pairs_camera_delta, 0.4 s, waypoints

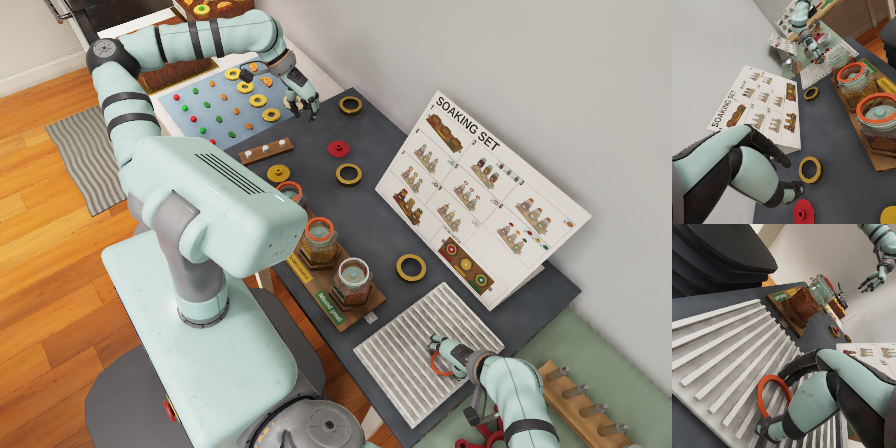R 224 285 865, 3 51 86, -58 -69 43, 51, tips 13 8 104, 20 72 106, 6 71 106. L -74 -251 979, -2 54 84, -91 -35 20, 11, tips 12 -23 104, 12 -56 106, 6 -36 62. Base. Camera 1745, 2 -54 -84

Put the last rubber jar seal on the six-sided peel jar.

R: position x=-1 y=-7 z=-11 grip=-4 thumb thumb_x=+0 thumb_y=+2 thumb_z=+0 index index_x=+0 index_y=-1 index_z=+0 middle middle_x=+0 middle_y=-2 middle_z=+0 | L: grip=-1 thumb thumb_x=+0 thumb_y=+0 thumb_z=+0 index index_x=+1 index_y=-1 index_z=-1 middle middle_x=+0 middle_y=+0 middle_z=-1 | base forward=+0 left=+0 turn_left=+0.0
